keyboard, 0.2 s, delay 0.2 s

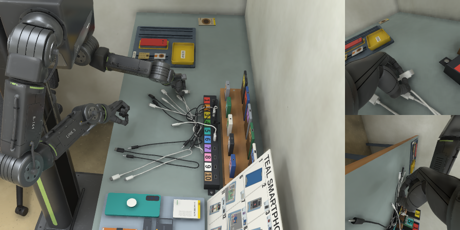R -149 1043 1013, 75 67 2, -3 0 100, 0, tips 14 33 90, 16 42 91, 5 37 57, -8 35 50, -18 33 46. L 51 1104 1227, 36 92 -12, -19 -5 -98, 3, tips 15 -26 91, 15 -48 92, 6 -36 54, -8 -34 49, -18 -34 44. Base. Camera 1109, 0 71 71, 100 0 0

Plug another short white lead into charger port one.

L> a1 r10 s4 i1 e6 x3 ring -1 -1 -1 little 0 -1 -1
